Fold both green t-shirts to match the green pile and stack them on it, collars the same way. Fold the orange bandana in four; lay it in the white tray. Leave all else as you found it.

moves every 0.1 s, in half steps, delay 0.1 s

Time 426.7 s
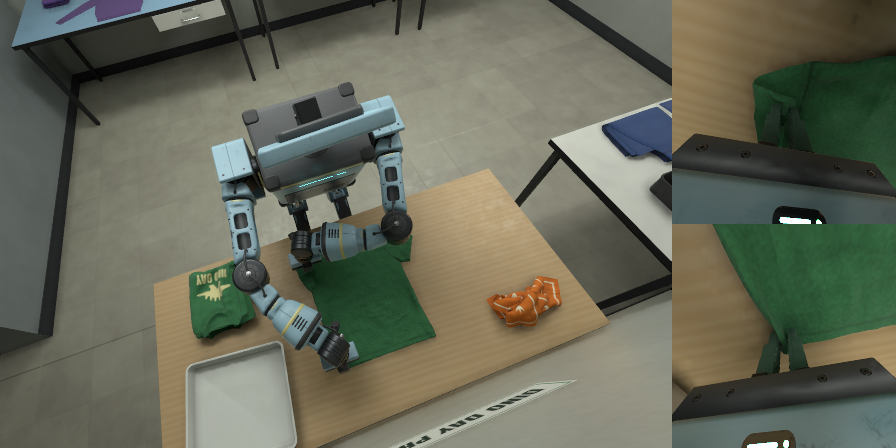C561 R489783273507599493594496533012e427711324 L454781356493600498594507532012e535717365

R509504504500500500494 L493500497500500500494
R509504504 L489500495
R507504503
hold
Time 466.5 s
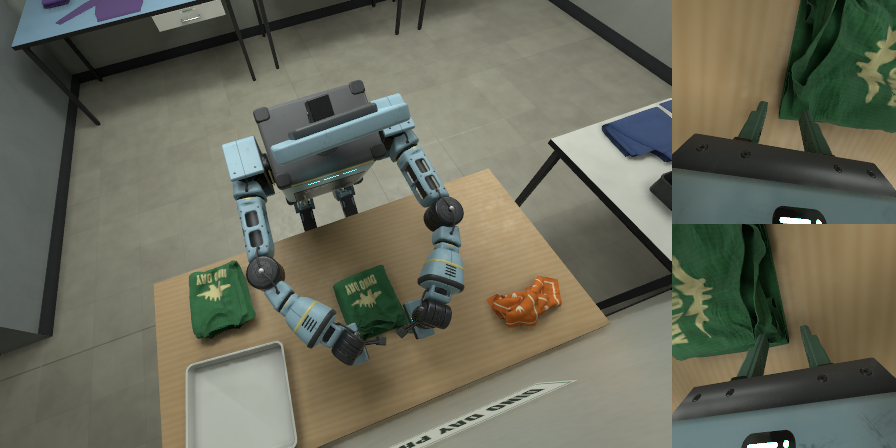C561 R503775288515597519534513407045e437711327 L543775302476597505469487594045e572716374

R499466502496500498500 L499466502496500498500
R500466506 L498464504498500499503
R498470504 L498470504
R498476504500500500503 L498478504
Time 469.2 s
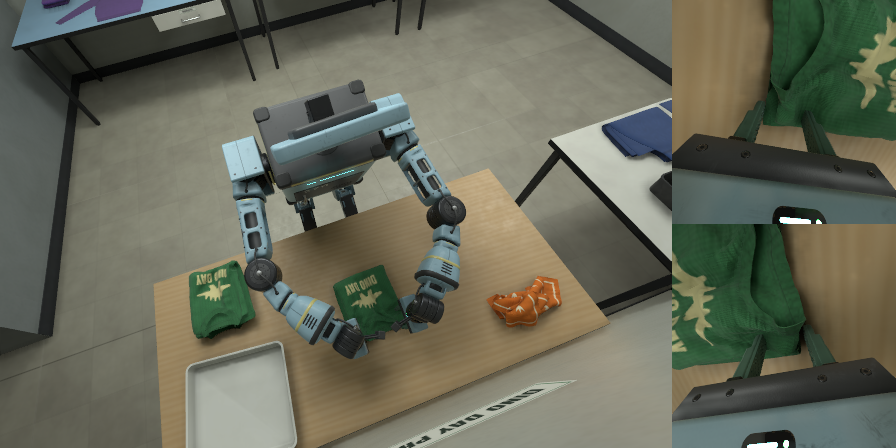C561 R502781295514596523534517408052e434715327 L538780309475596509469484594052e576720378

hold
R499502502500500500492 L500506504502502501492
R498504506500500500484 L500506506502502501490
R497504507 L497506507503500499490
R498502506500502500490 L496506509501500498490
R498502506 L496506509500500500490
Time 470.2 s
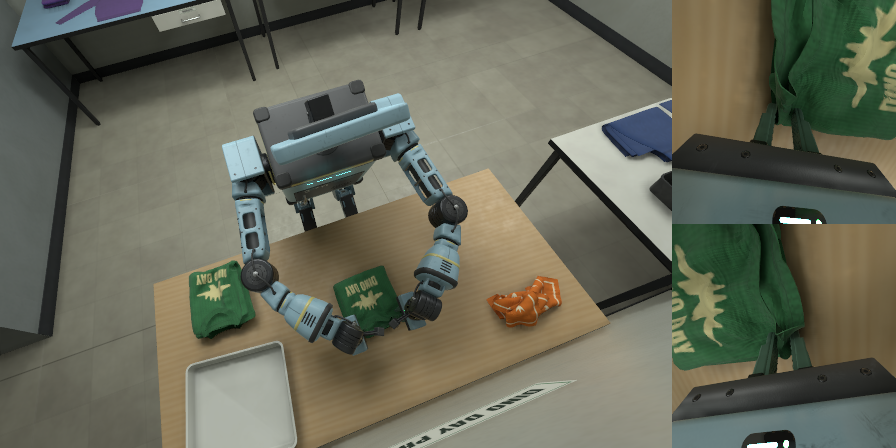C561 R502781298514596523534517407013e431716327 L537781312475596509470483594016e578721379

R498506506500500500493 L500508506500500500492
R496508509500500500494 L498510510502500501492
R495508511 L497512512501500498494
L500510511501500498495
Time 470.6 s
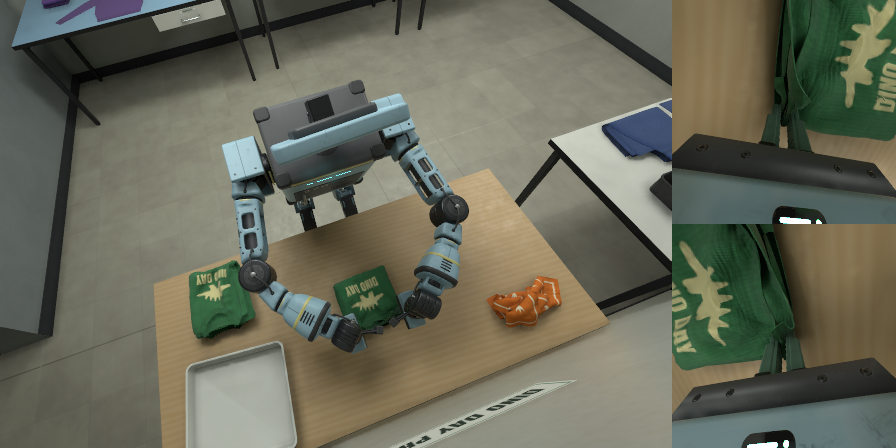C561 R501782299515596522534516407008e428716326 L537781313475596509470483594009e579721380

L501510507502500501495
L501512503502500501495
L501512503501500498495
hold
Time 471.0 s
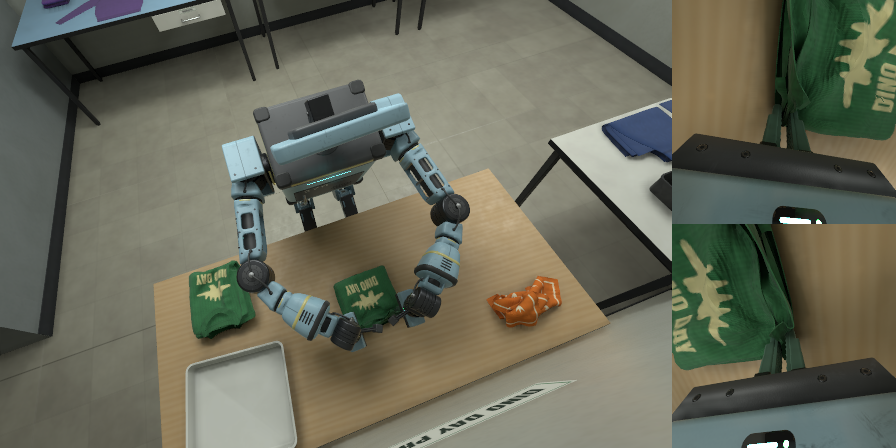C561 R501782299515596522534516407008e428716326 L537781314474596509470483594009e580721380

hold
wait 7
R499500502 L501504503503500499500
R499490502503498503500 L501494503504500500500
R498476504506498502500 L500482504504500502500
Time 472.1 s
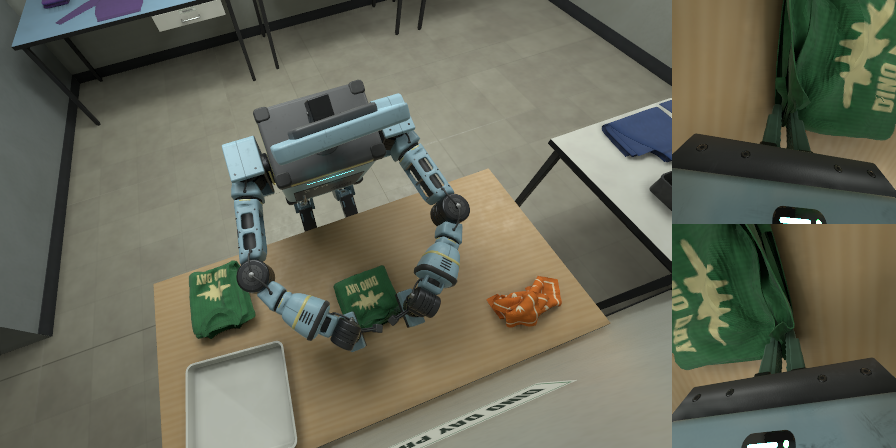C561 R501781300514596523534518408007e429715326 L537780314475596510470482594009e579721380

R498462504506500502500 L500468504504500502500
R498450506507500503500 L500454506507500503500
R498446510510498502500 L497448507512500503500
R497450512512498503500 L496452509514502504500
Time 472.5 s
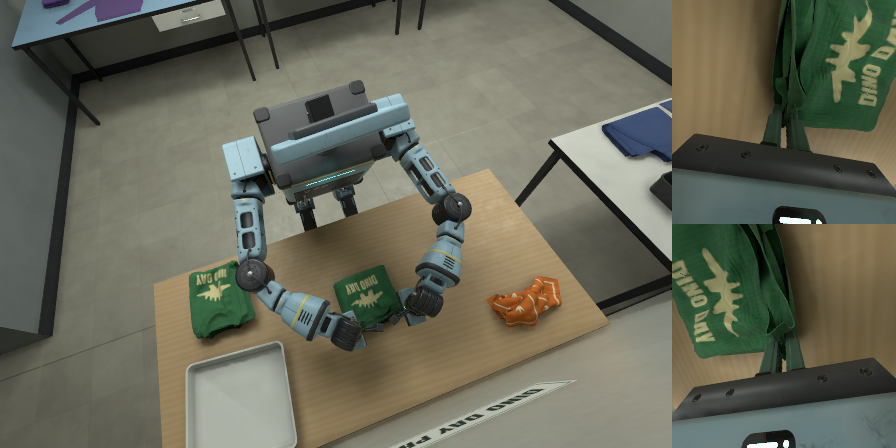C561 R501771301512595529534523409007e429711325 L537771315473595516471477593009e580717379

R495458511511498505500 L495456511511502505500
R495468511509500504500 L496468509507500503500
R497478507506500502500 L499478508506500502500
R498488504 L498488504
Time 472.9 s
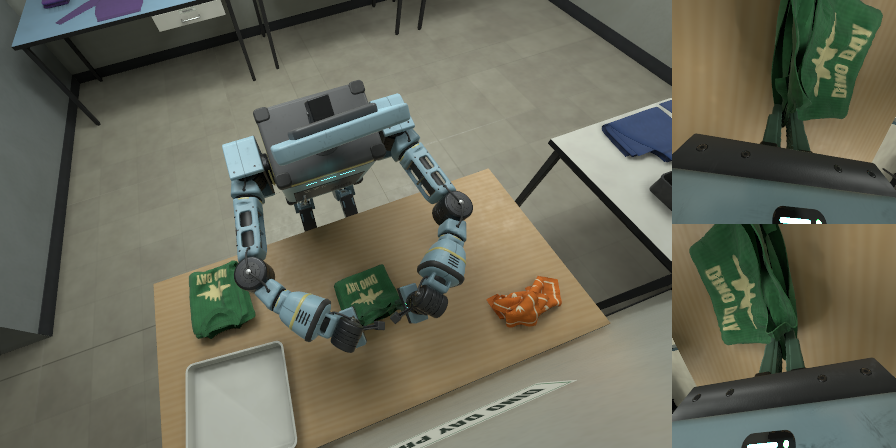C561 R500764303510593535534530411007e429708325 L536764317471593521472471591008e580714378

R499498502502500501500
hold
hold
hold
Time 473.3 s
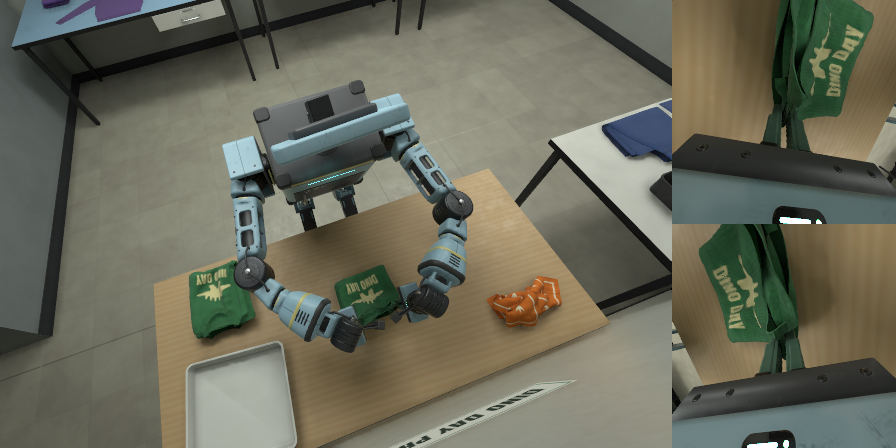C561 R500763304509593536534531411007e430708325 L536763317471593522472470591008e579714378

hold
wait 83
R497488507 L498488506502500501500
R495474513502500501500e486482496 L496474514
R493464517 L495464517502500501500
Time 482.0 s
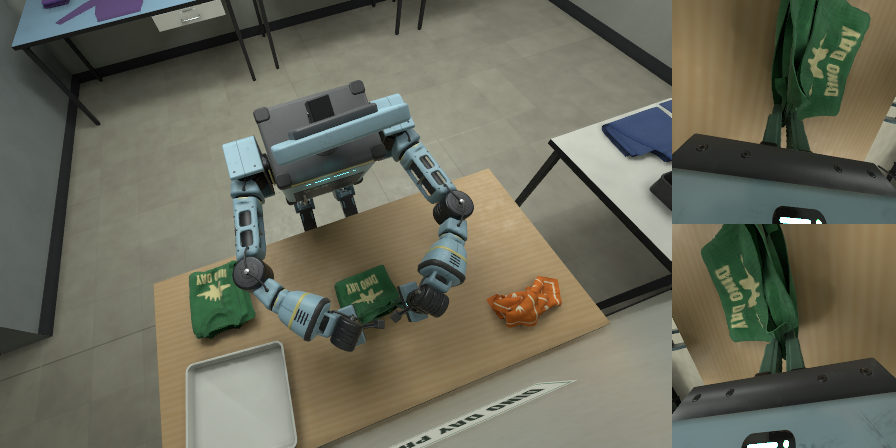C561 R499760305509593536534531411007e428706324 L535760319471593522472469591008e581713378

R494464519502498501500 L494464519504500500500
R493460523504498502500 L493460521
R491456527 L492456525504500502500
R489452532504500502500 L490452530
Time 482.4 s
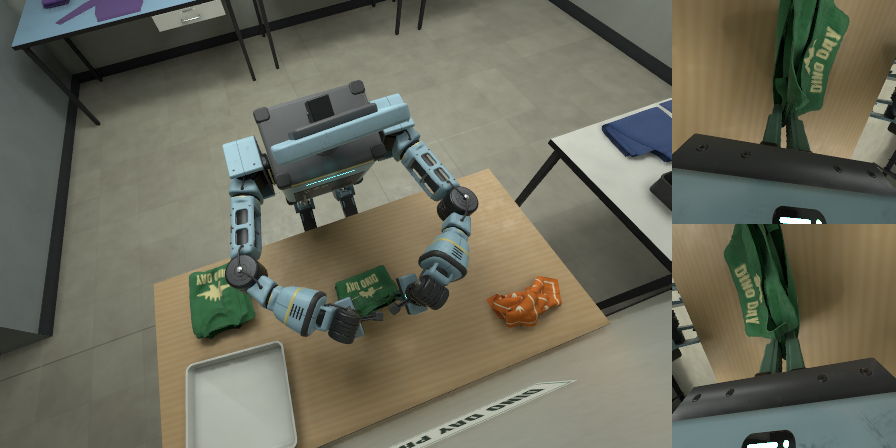C561 R498752310508592537534533412007e424702324 L534752323470592524472467590008e584710380

R487450536 L487450538504500502500
R484448543 L484446543
R482444549 L483446547e522478514
R480444554 L483444551e527468518
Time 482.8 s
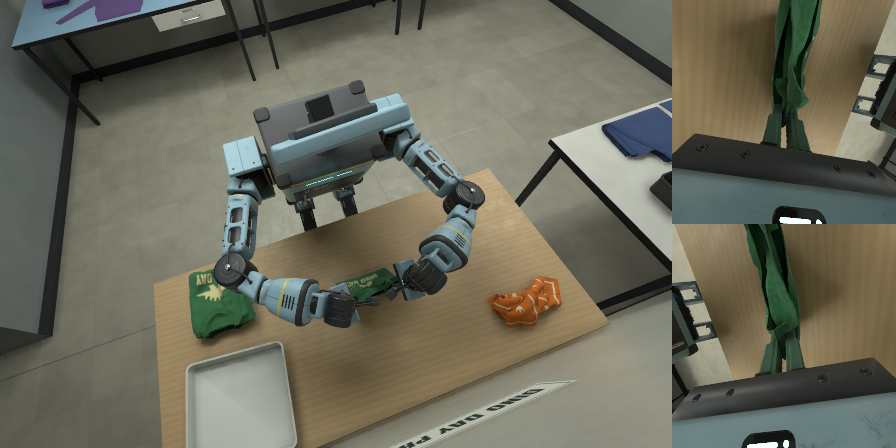C561 R494739320508592538534533412007e418698323 L530739334470592525473466590008e588706383

R481442557 L482442555e527456518
R481440557 L482440555e522456515
R480440554 L482440553
R480442553 L481440551
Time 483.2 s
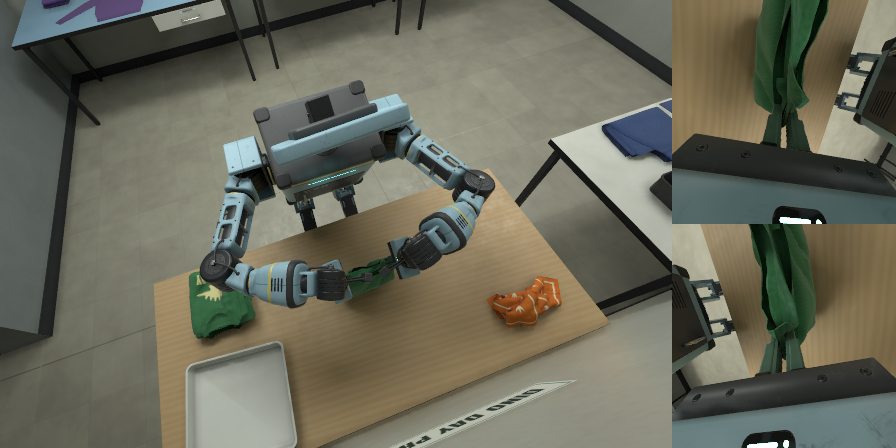C561 R490727331508592538534533412007e412692324 L526727345470592525473466590008e593697386

R481444551 L482444549
R485446548 L483446545
R486452544e490472504 L487452542
R487456538e490474504 L488456538
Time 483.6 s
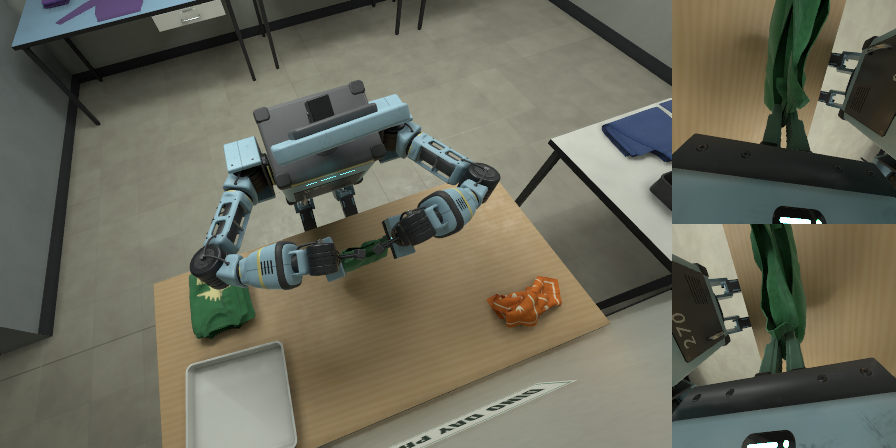C561 R486714343508592538534533412007e408686324 L523714356470592526473466590008e595692388

R489460532e494476504 L488460534
R490466528e494476504 L490464528500500500500
R491468527e497482501 L492468525
R493472523e498486504 L491472522e501488503
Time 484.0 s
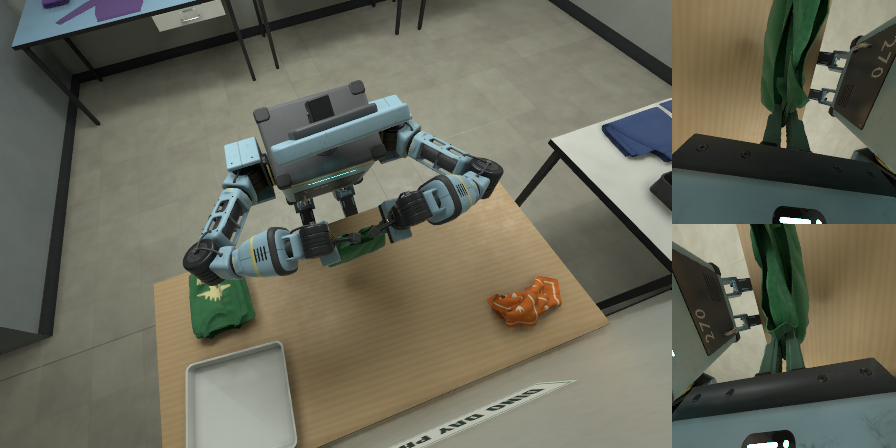C561 R484707348509592538534533412007e407681325 L521707361470592525473466590008e595687389

R494478519 L492476518e501488503
R495486511502500501500 L495486511e501490503
R498494504 L498494504
R500500500
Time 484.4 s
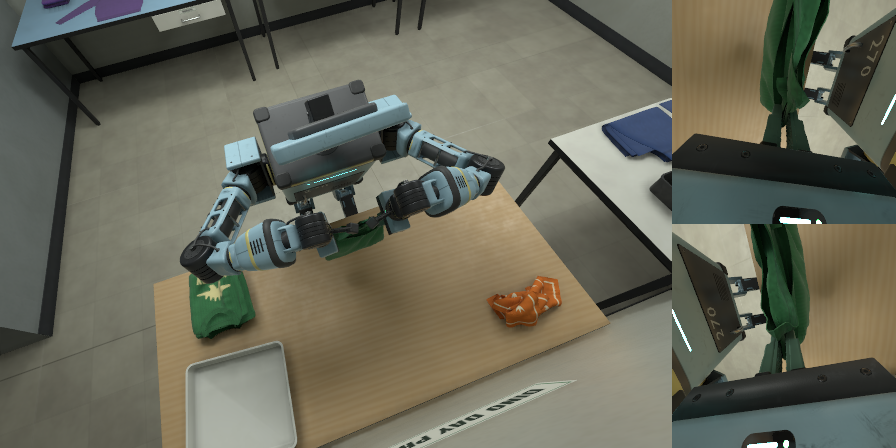C561 R483704351508592539534534412007e406679326 L520704364470592525473466590008e595685389

hold
hold
hold
hold
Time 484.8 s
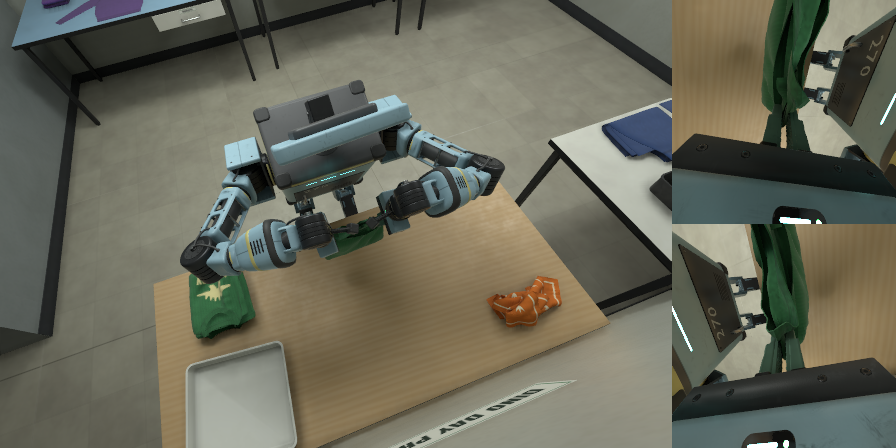C561 R483704351508592539534534412007e407679326 L520704364470592525473466590008e595685389

hold
hold
hold
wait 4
B499498500
